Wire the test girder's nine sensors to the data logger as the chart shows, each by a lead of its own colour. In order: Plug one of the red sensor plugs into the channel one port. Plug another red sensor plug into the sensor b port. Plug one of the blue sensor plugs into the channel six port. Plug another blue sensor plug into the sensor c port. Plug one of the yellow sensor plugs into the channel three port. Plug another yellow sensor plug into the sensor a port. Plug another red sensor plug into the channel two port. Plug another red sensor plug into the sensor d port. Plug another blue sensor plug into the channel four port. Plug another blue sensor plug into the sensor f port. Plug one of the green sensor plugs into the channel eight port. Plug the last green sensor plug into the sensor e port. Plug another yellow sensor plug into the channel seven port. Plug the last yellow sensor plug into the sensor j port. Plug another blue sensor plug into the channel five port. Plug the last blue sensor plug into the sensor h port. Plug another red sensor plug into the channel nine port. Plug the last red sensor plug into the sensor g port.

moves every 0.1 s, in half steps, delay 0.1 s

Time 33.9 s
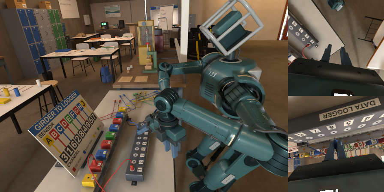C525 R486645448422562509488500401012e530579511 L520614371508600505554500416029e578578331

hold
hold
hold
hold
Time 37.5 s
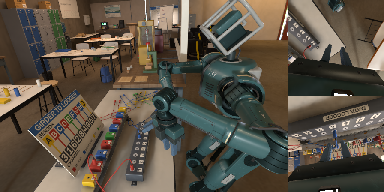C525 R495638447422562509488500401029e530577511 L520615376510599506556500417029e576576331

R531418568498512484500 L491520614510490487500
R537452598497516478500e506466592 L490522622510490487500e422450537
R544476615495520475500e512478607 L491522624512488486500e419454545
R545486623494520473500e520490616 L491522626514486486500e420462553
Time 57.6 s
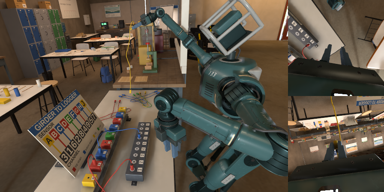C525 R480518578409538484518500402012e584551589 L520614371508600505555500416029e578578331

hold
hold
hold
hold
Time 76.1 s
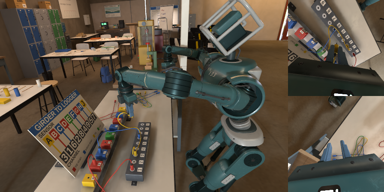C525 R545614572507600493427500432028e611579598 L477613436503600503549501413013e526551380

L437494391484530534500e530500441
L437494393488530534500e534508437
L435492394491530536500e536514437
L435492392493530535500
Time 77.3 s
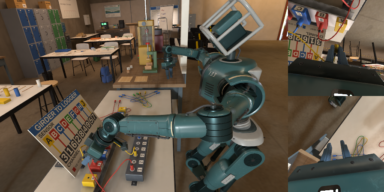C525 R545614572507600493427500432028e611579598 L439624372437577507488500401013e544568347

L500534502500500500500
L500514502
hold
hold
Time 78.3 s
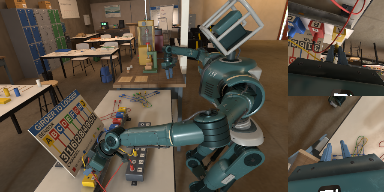C525 R545614572507600493427500432028e611579598 L439634372436577508488500401013e543571348

L500514500
L500514500
L500518500
L502522500
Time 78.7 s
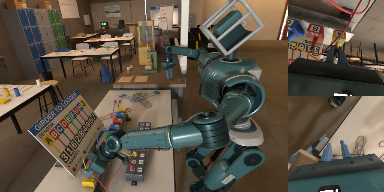C525 R545614572507600493427500432028e611579598 L439637372436577507488500401013e543572348

L504530501
L504534501
L504536501
L504534501
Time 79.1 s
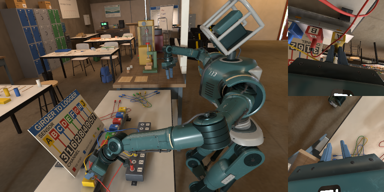C525 R545614573507600493427500432028e611579598 L439639372434575507488500401013e543573348

R498500500
hold
L504528503
hold
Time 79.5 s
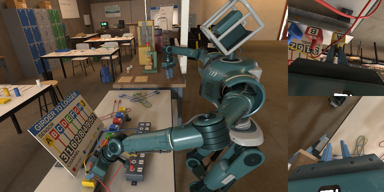C525 R545614573507600493427500432028e611579598 L439639372434575507488500401013e543574348

hold
L502518502
L500508502
L500502502
L500498502
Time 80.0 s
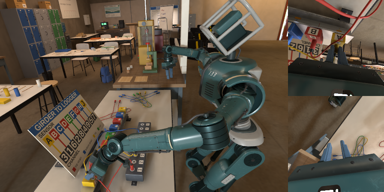C525 R545614573507600493427500432028e611579598 L439639372435576507488500401013e542574348

hold
hold
L500498502500500500516
hold
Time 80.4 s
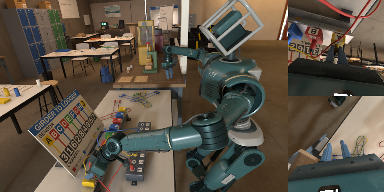C525 R545614573507600493427500432028e611579598 L439639372436577507488500401013e542573348

hold
hold
L506492497
L516474498
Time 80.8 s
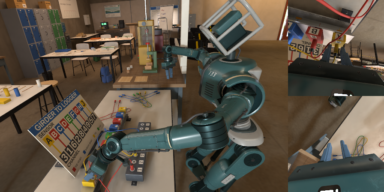C525 R545614573507600493427500432028e611579598 L439639372436577507488500401029e542573348

L528446496
L538416495
L546398496499498496500e547470473
L552396497499492490500
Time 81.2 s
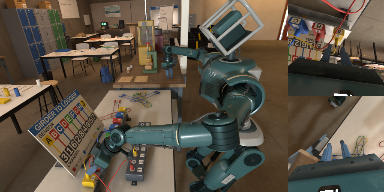C525 R545614573507599493427500432028e611579598 L445627372436576507488500401029e549570343

L568420499499484480500
L597460499500474470500
L617492496501468462500
L623504498503466459500
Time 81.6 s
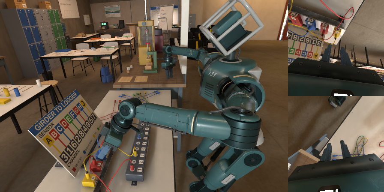C525 R545614573507599493427500432028e611579598 L460611371447585500500500400029e557566339

L623508500505466459500e530502486
L625510499507466461500e532506486
L625510499511466460500
L623510500513464460500
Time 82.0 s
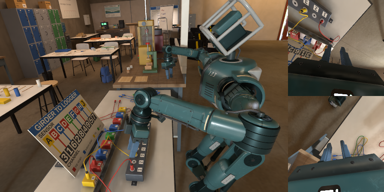C525 R545614573507599493427500432028e611579598 L487612371474596493526500403029e565567336

L619510500515466462500
L613508501516470466500
L587506500513476474500
L550504499508486485500
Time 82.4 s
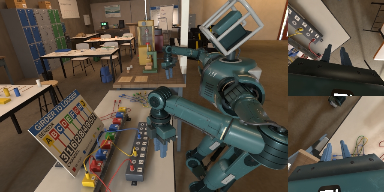C525 R545614573507599493427500432028e611579598 L513613371501600501549500413029e574575332

L522502501505494491500
hold
hold
hold
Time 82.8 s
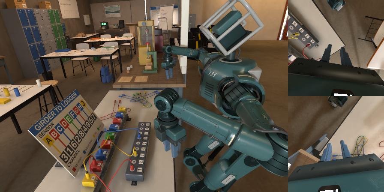C525 R545614573507600493427500432028e611579598 L520614371508600505554500416029e578578331

B501500505
B505499518
B510499536
B515499551
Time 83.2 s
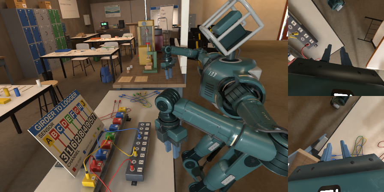C525 R542614571507600493429500430028e607579598 L522614369508600506556500417029e580578330

B518499558
B518499558
L500500500 B515499551
B510499537
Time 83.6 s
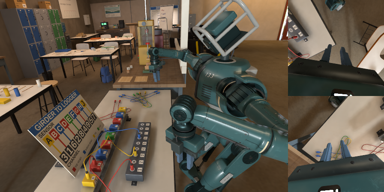C525 R517614559508599494441500419028e577579597 L531614357507600507569500428029e595578328

B505499518
hold
hold
hold
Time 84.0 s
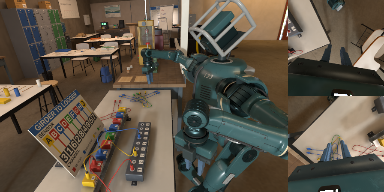C525 R508614553509599495447500415028e565579594 L536614352506600507574500433029e602578328

hold
hold
R489504505498488498500
R479510509497474492500
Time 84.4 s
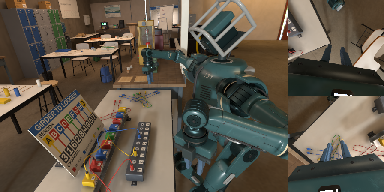C525 R508614553509600495447500415028e565579595 L536614352507600507574500433029e602578328

R462518513494454485500
R445524519492438481500
R436528524495428477500
R434528524499424476500
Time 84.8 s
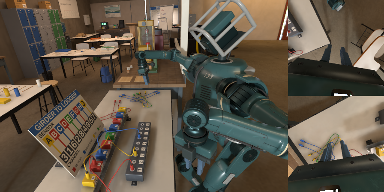C525 R500617556520598496477500403028e556574592 L536614352507600507574500433029e601578328

R434528524503424476500e410474448
R432528526505424478500e414480443
R432528526509424479500e421490440
R432528526513424479500e429498439
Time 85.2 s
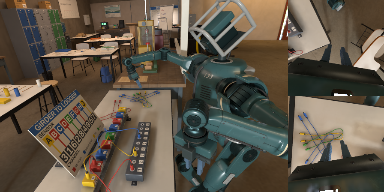C525 R485624561536592513535500406028e536569581 L536614352507600507574500433029e601578328

R431528523514424482500e437502440
R429528523518424484500e447504443
R429528523520424488500e458506452
R429528523521424491500
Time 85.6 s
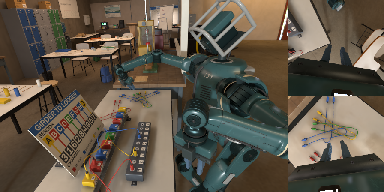C525 R472629566535585539576499434028e522570568 L536614352506600507574500433029e601578328

R427526523523422493500
R427530521525422497500
R429540521524424501500e501524506
R435552522522430503500e506544517
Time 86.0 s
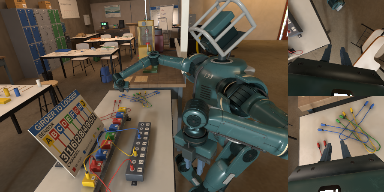C525 R454636572505573568600500494028e517572562 L536614352507600507574500433029e601578328

R453562518514454504500
R476564513506476503500
R491544507
R498522504
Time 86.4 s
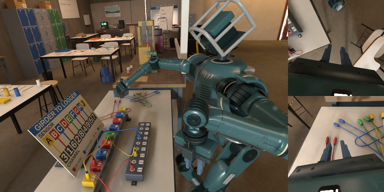C525 R444648575479565573596499528028e517580563 L536614352506600507574500433029e601578328

hold
hold
hold
hold
R500500500
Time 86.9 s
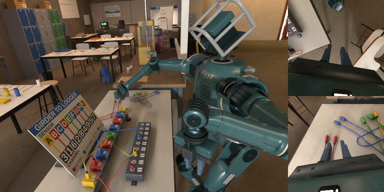C525 R443652576477565573595500530028e517582563 L536614352507600507574500433029e601578328

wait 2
R497506508
R492514517502502500500
R486526530502504500500
R481536538500504500500
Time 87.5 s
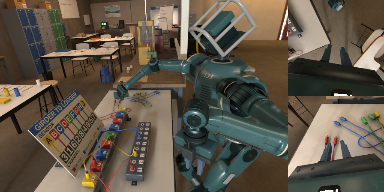C525 R442654578478564574596500529028e517583562 L536614352507600507574500433029e601578328

R484538534500504500500
R489536527
R492528515
R495520505
